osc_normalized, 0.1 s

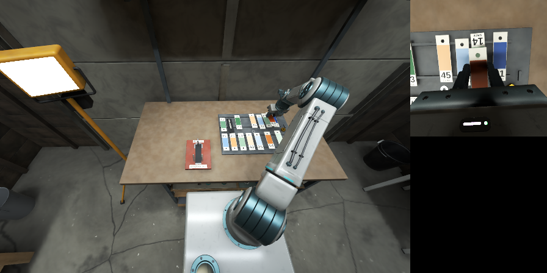R 673 -306 87, 34 3 -94, 5 -100 -1, 35. Base. Camera -3 148 795, 59 -2 -81, -3 -100 0

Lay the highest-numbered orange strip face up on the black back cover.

[-0.061, 0.140, 0.018, 0.000, 0.000, 0.000, 0.55, 0.000, 0.000, 0.000]
